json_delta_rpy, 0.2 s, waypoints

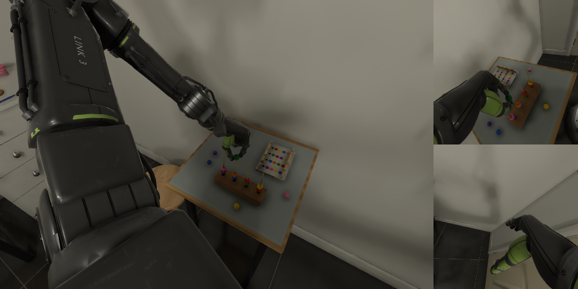R 465 -266 394, 0 0 -100, 100 0 0, 96, tips 15 -12 123, 21 106 124, 4 106 125, -13 107 122, -28 104 102. L 379 352 160, -5 -15 -99, -97 25 1, 5, tips 15 -32 124, 16 -61 125, 6 -44 66, -10 -42 59, -22 -41 53. Base. Head 51 46. Camera 72 64 634, 43 55 -72, 78 -62 0

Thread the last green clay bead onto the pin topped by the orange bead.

{"right": {"position": {"x": -0.5, "y": 0.2, "z": 0.2}, "rotation": {"roll": 0.0, "pitch": -0.1, "yaw": 0.0}}, "left": {"position": {"x": -0.5, "y": -0.2, "z": -9.7}, "grip": 0.00, "thumb": {"thumb_x": 0.2, "thumb_y": -3.6, "thumb_z": -0.9}, "index": {"index_x": 0.5, "index_y": 3.7, "index_z": -1.1}, "middle": {"middle_x": -0.1, "middle_y": -0.8, "middle_z": -0.2}, "ring": {"ring_x": 0.2, "ring_y": 0.3, "ring_z": -0.2}, "little": {"little_x": 0.5, "little_y": 0.0, "little_z": -0.1}}, "base": {"forward": -0.1, "left": 0.0, "turn_left": 0.0}, "head": {"pan": -0.1, "tilt": 0.0}}
